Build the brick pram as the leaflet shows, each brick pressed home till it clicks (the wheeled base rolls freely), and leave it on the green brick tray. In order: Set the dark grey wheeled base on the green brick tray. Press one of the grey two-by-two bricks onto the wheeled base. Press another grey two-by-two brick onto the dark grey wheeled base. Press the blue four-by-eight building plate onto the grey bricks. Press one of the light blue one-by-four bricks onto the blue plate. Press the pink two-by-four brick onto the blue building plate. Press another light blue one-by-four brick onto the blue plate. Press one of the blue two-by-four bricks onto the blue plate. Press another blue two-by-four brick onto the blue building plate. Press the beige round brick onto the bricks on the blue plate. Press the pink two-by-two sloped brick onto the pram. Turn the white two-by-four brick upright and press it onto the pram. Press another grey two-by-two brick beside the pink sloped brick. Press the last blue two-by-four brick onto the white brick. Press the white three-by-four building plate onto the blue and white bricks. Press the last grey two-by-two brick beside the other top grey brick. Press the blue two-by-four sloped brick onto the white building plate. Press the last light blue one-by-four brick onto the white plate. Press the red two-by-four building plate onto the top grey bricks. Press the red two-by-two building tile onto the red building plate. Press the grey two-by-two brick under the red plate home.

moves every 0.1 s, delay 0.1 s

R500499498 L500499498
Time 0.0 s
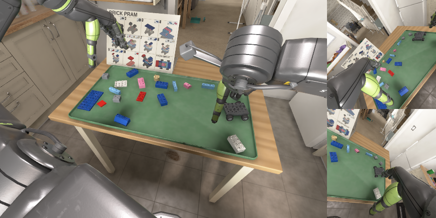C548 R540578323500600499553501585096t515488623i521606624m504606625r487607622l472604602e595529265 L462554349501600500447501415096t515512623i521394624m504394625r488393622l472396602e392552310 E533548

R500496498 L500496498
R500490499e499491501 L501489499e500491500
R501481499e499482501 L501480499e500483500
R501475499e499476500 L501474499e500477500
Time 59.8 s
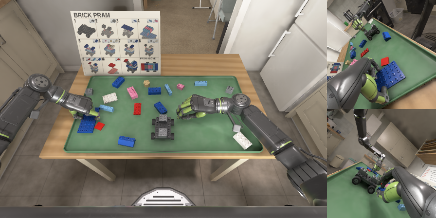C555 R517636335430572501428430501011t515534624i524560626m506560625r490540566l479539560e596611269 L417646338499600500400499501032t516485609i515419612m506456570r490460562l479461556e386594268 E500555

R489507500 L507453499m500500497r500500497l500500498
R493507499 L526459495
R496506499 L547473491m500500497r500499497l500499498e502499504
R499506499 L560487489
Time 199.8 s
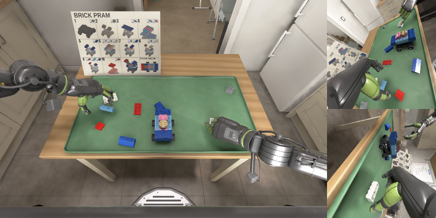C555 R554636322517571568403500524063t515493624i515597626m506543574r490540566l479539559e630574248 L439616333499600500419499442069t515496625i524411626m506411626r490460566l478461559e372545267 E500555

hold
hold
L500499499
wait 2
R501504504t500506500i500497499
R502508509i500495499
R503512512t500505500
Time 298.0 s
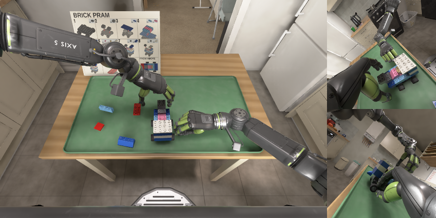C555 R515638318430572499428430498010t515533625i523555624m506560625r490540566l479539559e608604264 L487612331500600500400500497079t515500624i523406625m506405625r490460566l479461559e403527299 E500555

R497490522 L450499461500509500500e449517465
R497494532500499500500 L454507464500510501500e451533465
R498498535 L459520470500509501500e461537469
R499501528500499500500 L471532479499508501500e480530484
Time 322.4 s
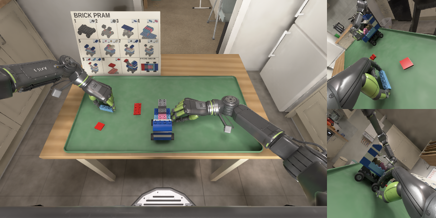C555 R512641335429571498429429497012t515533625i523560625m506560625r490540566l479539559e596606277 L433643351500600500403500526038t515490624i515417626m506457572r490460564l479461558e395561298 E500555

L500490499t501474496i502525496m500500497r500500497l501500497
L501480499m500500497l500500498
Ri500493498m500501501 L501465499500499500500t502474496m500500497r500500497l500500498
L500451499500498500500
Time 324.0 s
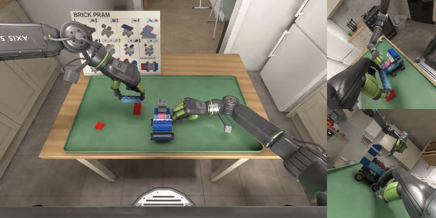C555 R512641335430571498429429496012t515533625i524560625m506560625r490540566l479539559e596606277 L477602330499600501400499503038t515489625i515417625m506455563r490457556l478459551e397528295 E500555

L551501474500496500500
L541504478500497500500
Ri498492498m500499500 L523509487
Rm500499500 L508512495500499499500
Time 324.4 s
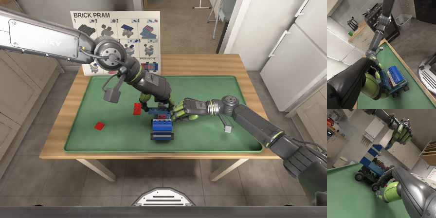C555 R512641335429571498429429496013t515533625i524561626m506561625r490540566l479539559e596606277 L497604320499600501400499499038t515489625i515417625m506455563r490457556l478459551e412519301 E500555

L500508499
Ri499491497
hold
Ri500492497
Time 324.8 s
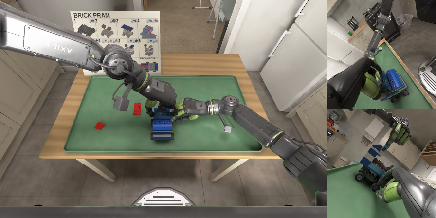C555 R512641335429571498429429496012t515533625i523560626m506560625r490540566l479539559e596606277 L498607320499600501400499498038t515489625i515417625m506455563r490457556l478459551e413520302 E500555

hold
hold
hold
hold
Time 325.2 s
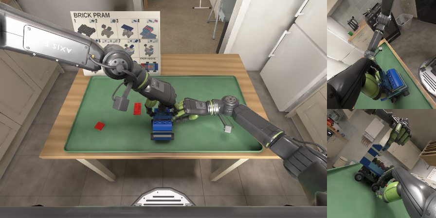C555 R512641335429571498429429496012t515533625i524560625m506560625r490540566l479539559e596606277 L498607320499600501400499498038t515489625i515417625m506455563r490457556l478459551e413520302 E500555

hold
Lt501474496
Rm500501500 L499500499
Ri498492498
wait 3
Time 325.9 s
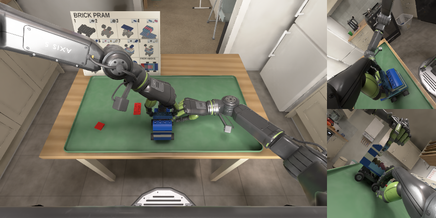C555 R512641335429571498429429496012t515533625i523560626m506560625r490540566l479539559e596606277 L498607320499600501400499498038t515489625i515417625m506455563r490457556l478459551e413520302 E500555

L499500499500501500500
L498502498
L498506498
L499509499
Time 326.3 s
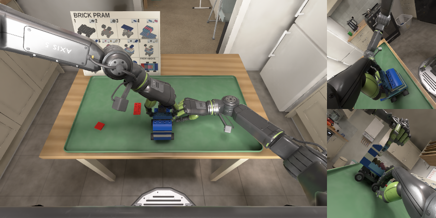C555 R512641335429571498429429496012t515533625i523560626m506560625r490540566l479539559e596606277 L498608320499600501400499499038t515489625i515417625m506455563r490457556l478459551e412521302 E500555

Ri499493497 L500509499
L500507498
L499505498
L499503498
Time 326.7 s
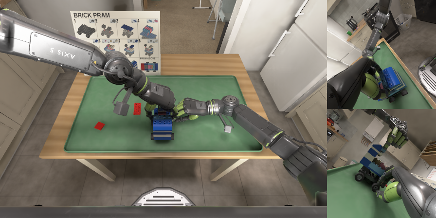C555 R512641335429571498429429496012t515533625i524561625m506560625r490540566l479539559e596606277 L498611319499600501400499499038t515489625i515417625m506455563r490457556l478459551e414522303 E500555

Ri499492498 L500501499
hold
hold
hold
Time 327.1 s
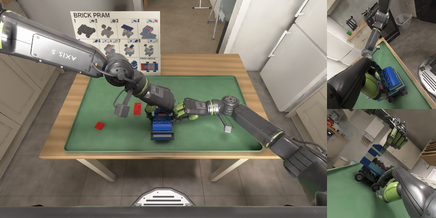C555 R512641335429571498429429496012t515533625i524560625m506560625r490540566l479539559e596606277 L498612319499600501400499499038t514489625i515417625m506455563r490457556l478459551e414522303 E500555

hold
L500500499500501500500
L500500500
L500500500500501500500
Rm500500501
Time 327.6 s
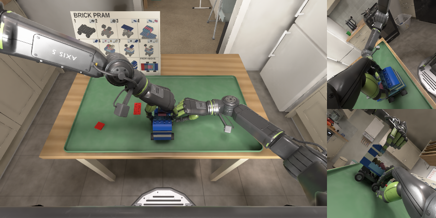C555 R512641335429571498429429496012t515533625i524560625m506560625r490540566l479539559e596606277 L498612319499600501400499500038t515489625i515417625m506455563r490457556l478459551e414523304 E500555

L500501499
L499503499
L499505499
L500507499
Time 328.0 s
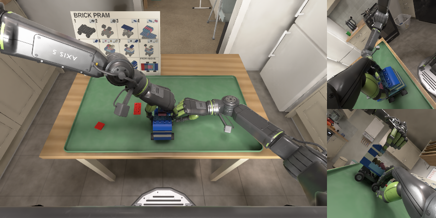C555 R512641335429571498429429496012t515533625i524560625m506560626r490540566l479539559e596606277 L498612320499600501400499500038t515489625i514417625m506455563r490457556l478459551e414523304 E500555

Rm500500499 L500507499499500500500
hold
L499504499
hold
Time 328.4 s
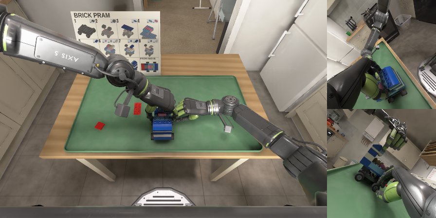C555 R512641335429571498429429496012t515533625i524560625m506560625r490540566l479539559e596606277 L498613320500600500400500500038t515490625i515417625m506455563r490457556l478459551e414524304 E500555

Lt500474496i503525496
L499501499
L499499499
L499499499
hold
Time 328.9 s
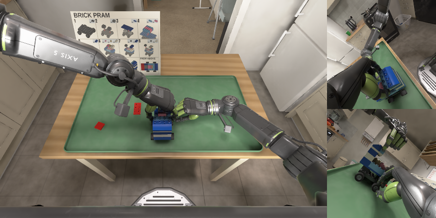C555 R512641335429571498429429496012t515533625i524560625m506560625r490540566l479539559e596606277 L498613319499600500400499500038t515490625i515417625m506455563r490457556l478459551e413524304 E500555

hold
hold
hold
hold
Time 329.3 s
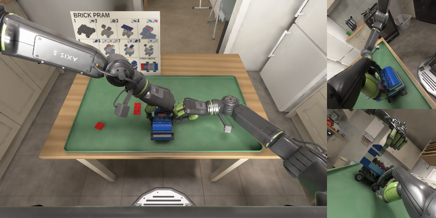C555 R512641335429571498429429496012t515533625i524560625m506560625r490540566l479539559e596606277 L497613319499600500400499500038t515490625i515417625m506455563r490457556l478459551e413523304 E500555

Lt500479497i502520497
Ri498492498 Lt500492500i501508500
L500499499t500501500i500499500
Lt500503500i500497500
Lt500505500i500496500
Lt500508500i500492500m500501505r500501502l501502502
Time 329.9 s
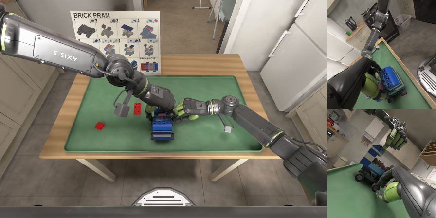C555 R512641335429571498429429496012t515533625i523560626m506560625r490540566l479539559e596606277 L498613319499600500400499500042t515492625i515414625m506455563r490457556l478459551e414523304 E500555

Li500494500m500502507r500502506l500502505
Ri499493497 Lt500504500m500502508r500501505l500501504
L499498499m500500506r500501503l500500503
R500501499 L499494499m500500504r500502504
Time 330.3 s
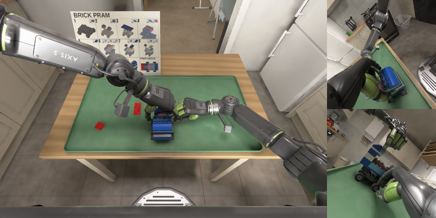C555 R512641335429571498429429496012t515533625i523560625m506560625r490540566l479539559e596606277 L498613319499600500400499500052t514499625i515408625m506457571r490459561l478460555e413524304 E500555

R501497499 L500489499l500500502
R505493499 L500485499
R508491499i500495499m500501501 L499483499m500500501r500500502
R506493499i501502501 L500487499l501500502
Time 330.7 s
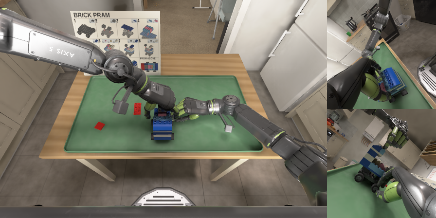C555 R514640335430572498429430497009t515533625i522554623m506560625r490540566l479539559e598605276 L498608319500600500400500500052t514499625i515408625m506457573r490461564l478460557e412521302 E500555

Ri501506502 L500495498r500499501
Ri501506502 Lr500499501
Ll500500501
R499499499
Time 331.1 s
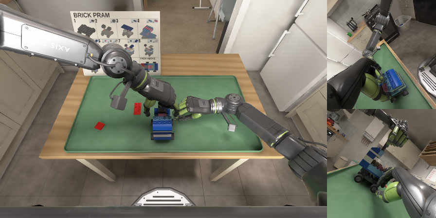C555 R515639335430572498429430496012t515533625i523559625m506561626r490540566l479539559e598605276 L498606319499600500400499500052t514499625i515408625m506457574r490460566l479460559e412520301 E500555

hold
hold
R498499498
hold
R499499499
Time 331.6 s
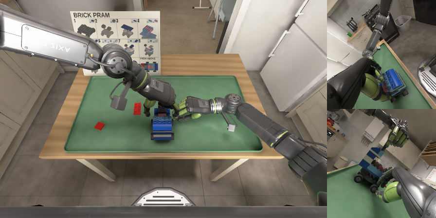C555 R514639335430572498429430496012t515533625i524560625m506561626r490540566l479539559e598605276 L498606319499600500400499500052t514499625i515408625m506457574r490460566l478461559e412520301 E500555

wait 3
Lt500502500i500496500
Lt500507500i500491500
Lt501511499i501489499
Lt501510498i501492498
hold
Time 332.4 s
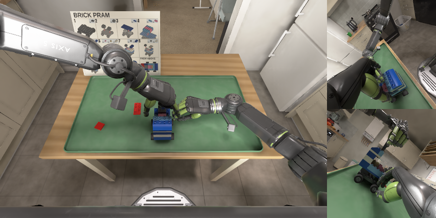C555 R514639335430572498429430496012t515533625i524560625m506561626r490540566l479539559e598605276 L498606319499600500400499500066t515508624i515397625m506457574r490460566l478461559e412520301 E500555

hold
Li500496499
hold
hold
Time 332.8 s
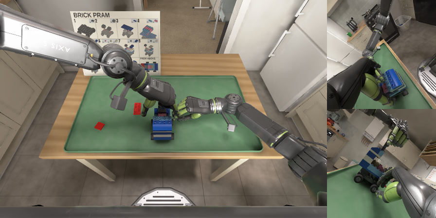C555 R514639335430572498429430496012t515533625i524560625m506561626r490540566l479539559e598605276 L498606319499600500400499500069t515512623i516398625m506457574r490460566l478461559e412520301 E500555

R500498499 L499498499t500498501i500501500
R500494499 L499492500t500484501i500512501
R500489496 L496486502501502500500t500483499i500512501
R500487485 L486486514501509500500i500510499
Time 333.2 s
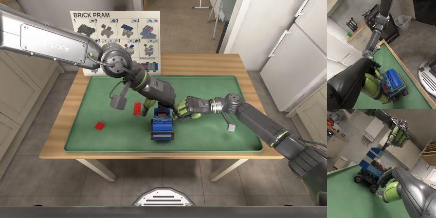C555 R514637335430571498429430497012t515533625i524560625m506561626r490540566l479539559e599604276 L497604319499600500400499500057t515503625i515404626m506457574r490460566l478461559e410520300 E500555

R500489472500501500500e519495482 L475491527500517500500t500492492i500509489
R499495464e521495476 L467496534500524500500i500510486
R499500464500501500500e518497475 L465499536500528500500i500504492
R500505476 L466500535500531500500t500496493i500501496
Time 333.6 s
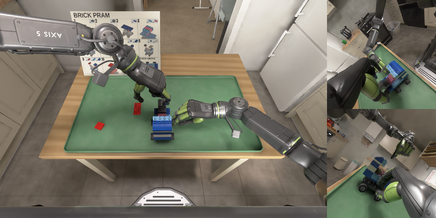C555 R515634323430572498428430497012t515533625i524560625m506561626r490540566l479539559e608602266 L486601331500600501404499528038t515491617i516418614m506457574r490460566l478461559e404535302 E500555

R501509489 L469500534500533500500t500492497i500505501m500500499r500500499
L470500533500533501500t500498495i500501497m500499500r499500500
R500502499 L471504531501533501500t500495499i500505498m500500499r500500499
L477516524501534501500t500502498i500498498m500500501r500500501
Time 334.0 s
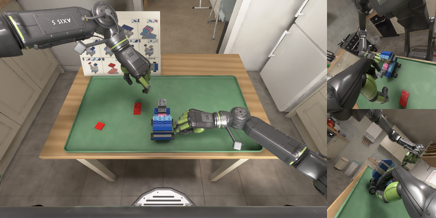C555 R515637318430572499428430498012t515533625i524560625m506561626r490540566l479539559e608603264 L472602346500600500427500569032t516486612i516421613m506456574r490460566l478461559e414542309 E500555

L484530516501534501500
L491541508501533501500
L496547503501531502500
L499549500501527502500
